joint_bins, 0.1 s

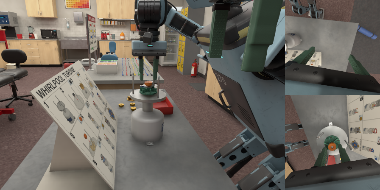R joints 150 5 -100 97 118 -80 166, 410 54 229, 0 0 -100, 98 19 0, 36. L joints 60 121 1 122 131 -100 28, 295 418 348, 0 0 -100, 0 100 0, 110. Torso joints 347. Base. Camera 408 682 375, 3 -95 -32, -100 -4 1

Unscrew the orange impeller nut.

128 128 126 129 127 131 128 84 128 128 128 128 128 128 128 255 129 128 128 128
